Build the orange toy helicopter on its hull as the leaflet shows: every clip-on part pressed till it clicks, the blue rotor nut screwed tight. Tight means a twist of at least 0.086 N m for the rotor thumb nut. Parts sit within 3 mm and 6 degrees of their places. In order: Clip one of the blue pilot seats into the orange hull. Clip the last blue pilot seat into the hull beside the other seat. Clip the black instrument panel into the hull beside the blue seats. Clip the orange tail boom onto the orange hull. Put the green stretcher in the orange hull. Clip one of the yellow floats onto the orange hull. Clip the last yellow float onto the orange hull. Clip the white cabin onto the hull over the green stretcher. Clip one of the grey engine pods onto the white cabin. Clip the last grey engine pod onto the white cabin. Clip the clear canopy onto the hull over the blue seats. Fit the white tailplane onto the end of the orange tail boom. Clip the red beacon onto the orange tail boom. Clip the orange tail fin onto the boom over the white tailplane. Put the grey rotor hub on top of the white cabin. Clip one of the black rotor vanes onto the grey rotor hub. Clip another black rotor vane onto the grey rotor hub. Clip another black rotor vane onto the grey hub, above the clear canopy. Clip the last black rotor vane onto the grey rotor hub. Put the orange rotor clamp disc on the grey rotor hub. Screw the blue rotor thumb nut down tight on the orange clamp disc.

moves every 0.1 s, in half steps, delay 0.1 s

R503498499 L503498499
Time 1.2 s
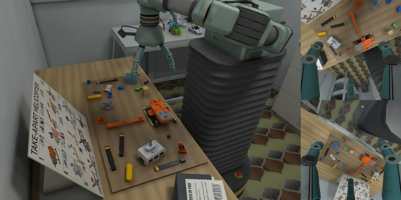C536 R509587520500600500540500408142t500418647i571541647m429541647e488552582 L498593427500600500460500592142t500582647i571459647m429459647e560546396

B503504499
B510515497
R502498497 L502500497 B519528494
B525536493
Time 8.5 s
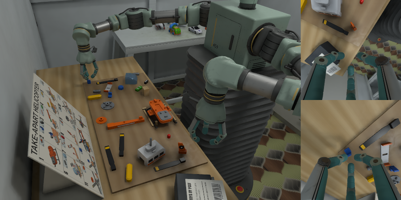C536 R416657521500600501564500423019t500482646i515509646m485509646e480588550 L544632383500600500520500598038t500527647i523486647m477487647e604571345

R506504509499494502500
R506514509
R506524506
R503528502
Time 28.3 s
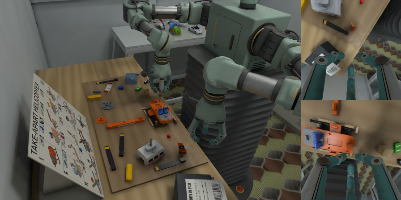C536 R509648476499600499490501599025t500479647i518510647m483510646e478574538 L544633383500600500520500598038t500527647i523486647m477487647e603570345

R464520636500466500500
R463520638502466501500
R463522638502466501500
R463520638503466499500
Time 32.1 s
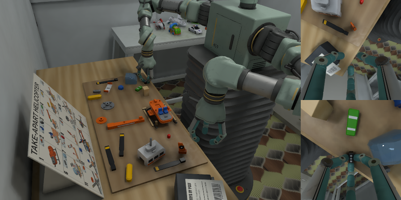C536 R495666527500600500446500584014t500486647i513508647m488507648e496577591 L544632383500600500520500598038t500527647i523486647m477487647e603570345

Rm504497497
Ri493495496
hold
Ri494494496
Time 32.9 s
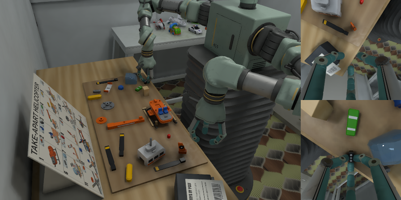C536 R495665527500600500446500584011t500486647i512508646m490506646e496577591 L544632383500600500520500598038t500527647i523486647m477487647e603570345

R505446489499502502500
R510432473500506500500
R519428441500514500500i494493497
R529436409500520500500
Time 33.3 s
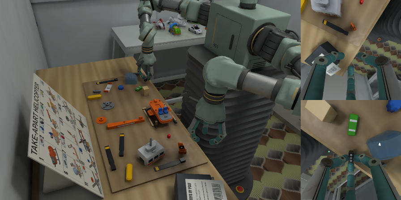C536 R495657525500600500448500585011t500486647i512508646m490506646e495573589 L544632384500600500520500598038t500527647i523486647m477487647e603570345

R533452383500526500500e433476380
R536466371500528500500e433490358
R540476366500530500500t500506497i494493496m503499499e439500348
R541480364500530500500e450506343
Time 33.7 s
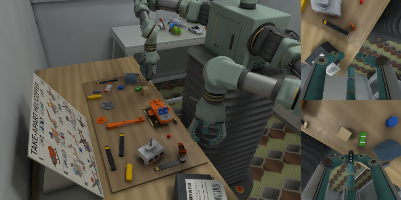C536 R500650506500600500461500592011t500486647i512507647m490506646e484570568 L544633383500600500520500598038t500527647i523486647m477487647e603571345

R543480365499532502500
R543482365499532502500
R540482366497530501500t500505498i496494497m501499500
R540482366498530499500
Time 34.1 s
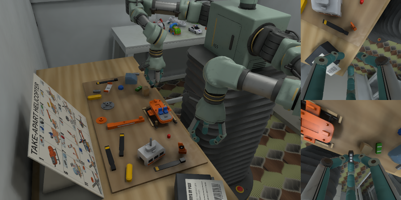C536 R506647483499600501478499597011t500486647i512507647m490506646e479572542 L544632383500600500520500598038t500527647i523486647m477487647e603571345

R540482366498530499500
R540482366500530500500i495494496m501499499
R540484366499530502500
R540486369499530502500
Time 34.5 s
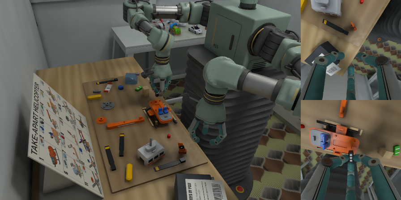C536 R512644461499600501494499600011t500486647i513507647m489506646e480573518 L544633383500600500520500598038t500527647i523486647m477487647e603571345

R538502379497528501500
R532520397497524501500
R522538430497516501500
R511544464i495495498
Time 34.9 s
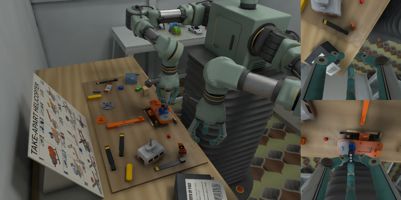C536 R518645441499600501510499600011t500486647i513507646m489506646e486576501 L544633383500600500520500598038t500527647i523486647m477487647e603570345

R505534489
R503518499500502500500i495494497
hold
hold
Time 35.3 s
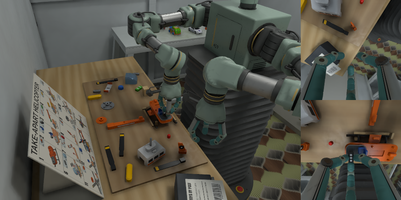C536 R518651438499600500512500599011t500486647i513507647m489506646e487579499 L544633383500600500520500598038t500527647i523486647m477487647e603570345

hold
hold
hold
R499498504
hold
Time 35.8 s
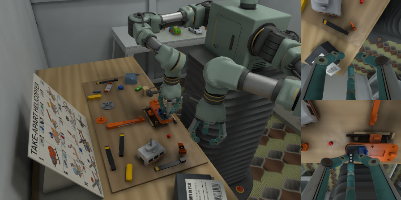C536 R519651438499600501513499599011t500486647i512507647m489506646e487580499 L544633383500600500520500598038t500527647i523486647m477487647e603570345

R499496504
hold
hold
R502500504497502501500
R503504502496504502500
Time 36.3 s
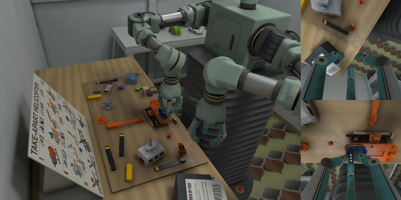C536 R518651438499600501513499599011t500486647i512507647m489506646e487579499 L544633383500600500520500598038t500527647i523486647m477487647e603570345

R503508502
R502512504497504501500
hold
R501504503
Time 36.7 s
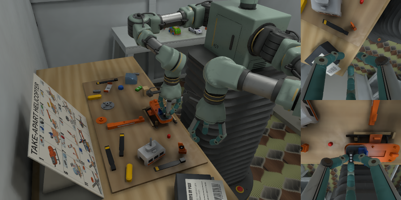C536 R519653438498600499515501599011t500486647i512507647m489506646e486581500 L544633383500600500520500598038t500527647i523486647m477487647e603570345

hold
hold
R501506503
R501514503
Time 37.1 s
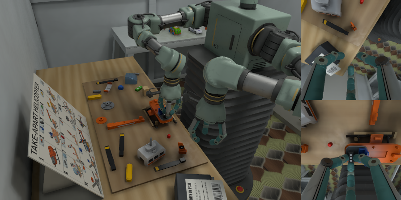C536 R519653438498600499515502599011t500486647i512507647m489506646e486581500 L544633383500600500520500598038t500527647i523486647m477487647e603570345

hold
R501510503
Rt500506497i495494497m502498499
Rt500507497m503498499
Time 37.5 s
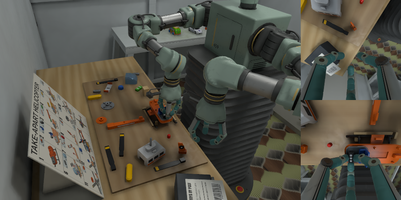C536 R519654438498600499515501599011t500486647i512507646m489506646e487582499 L544632383500600500520500598038t500527647i523486647m477487647e603570345

hold
Ri495493497
R501504503t500503498i497496498m501499499
R501500503t500499500i500499500m500500499
R501496503t500498500i501501500m499501500
Rt500498500i503501500m498501500
R501494503t500498500m498501500
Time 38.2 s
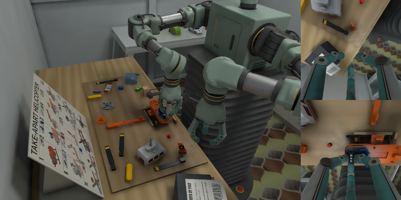C536 R518654438498600499515501599013t500485647i513508646m488507646e487582499 L544633383500600500520500598038t500527647i523486647m477487647e603571345

R501488503i502501500
R501476503
R501464503
R501454506 L493498507
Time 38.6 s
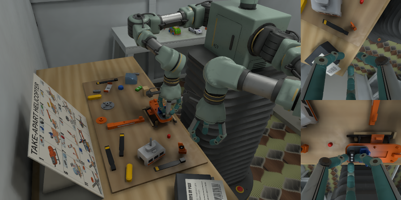C536 R518651438498600499515502599017t500483647i515509647m487508646e486580500 L544633383500600500520500598038t500527647i523486647m477487647e603570345

R497450512i500499500m499500500 L477502516
R488454530500504500500 L454510530
R472466558500506500500 L432516542
R458480587500510500500 L413520553
